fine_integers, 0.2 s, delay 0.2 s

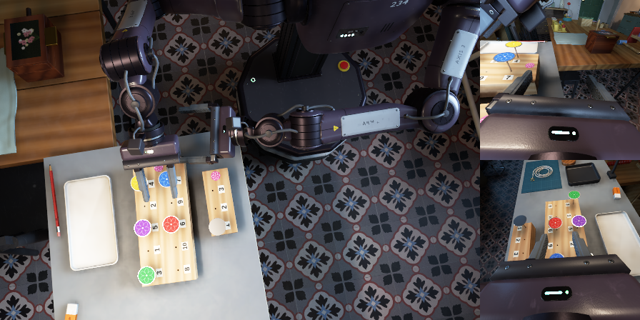R 410 -500 110, 81 -3 -58, -3 -100 0, 49. L 274 -439 52, -17 -95 -25, -98 18 -2, 110. Camera 531 -356 943, -19 4 -98, 16 99 1
40951,-50010,11019,27834,-487,14243,4865,27360,-43935,5160,12333,-14952,9793,10998

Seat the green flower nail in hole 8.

49386,-52934,11257,27976,-497,14029,4865,27430,-43911,4579,12515,-14963,9567,11000
